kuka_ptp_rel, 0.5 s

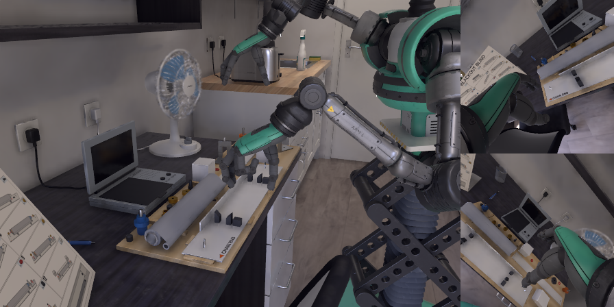R joints 123 21 -102 103 -102 78 -96, 492 29 342, 0 0 -100, 100 0 0, 96, tips 15 -12 123, 21 106 124, 4 106 125, -13 107 122, -28 104 102. L joints 7 34 21 120 43 -89 -3, 453 380 189, 2 -1 -100, -100 9 -2, 66, tips 15 -8 125, 23 -90 126, 6 -90 125, -10 -40 65, -21 -40 59. Torso joints 267. Base. Camera 423 1130 511, 10 -94 -33, -99 -10 0

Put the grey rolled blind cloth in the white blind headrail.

R: PTP_REL {A1 0.01, A2 0.06, A3 0.00, A4 0.08, A5 -0.01, A6 0.01, A7 0.03}
L: PTP_REL {A1 10.05, A2 -6.42, A3 -18.22, A4 -11.85, A5 -10.43, A6 10.84, A7 0.87}
L: GRIP(75.1)
L: SET_thumb({thumb_x 0.0, thumb_y 8.5, thumb_z -0.4})
L: SET_index({index_x -0.4, index_y -4.0, index_z -0.5})
L: SET_middle({middle_x 0.0, middle_y -3.9, middle_z 0.5})
L: SET_ring({ring_x -0.2, ring_y 0.0, ring_z 0.9})
L: SET_little({little_x -0.3, little_y -0.2, little_z 1.0})
